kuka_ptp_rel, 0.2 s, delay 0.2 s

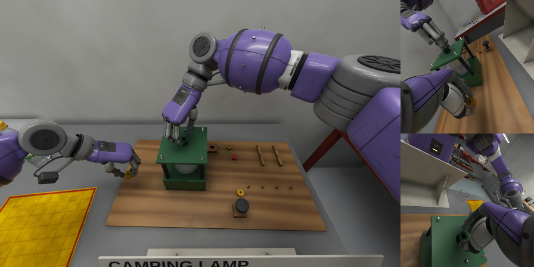R joints 115 14 -90 71 126 -82 -86, 475 50 955, 0 4 -100, -75 66 3, 24, tips 15 25 124, 24 64 126, 6 65 125, -11 43 56. L joints 69 74 -57 116 93 -50 -36, 416 222 853, 0 0 -100, -38 92 0, 15, tips 14 -28 125, 24 -59 126, 6 -56 126, -10 -43 56. Torso joints 408. Base. Head 0 47. Camera 174 0 1288, 68 0 -73, 0 -100 0

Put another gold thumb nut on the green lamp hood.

R: PTP_REL {A1 -0.46, A2 6.20, A3 0.18, A4 2.38, A5 -1.98, A6 5.25, A7 7.76}
R: GRIP(43.9)
R: SET_ring({ring_x 0.1, ring_y -0.9, ring_z 3.6})
L: PTP_REL {A1 6.16, A2 -7.05, A3 0.80, A4 -1.93, A5 -4.53, A6 -6.10, A7 10.56}
L: GRIP(0.3)
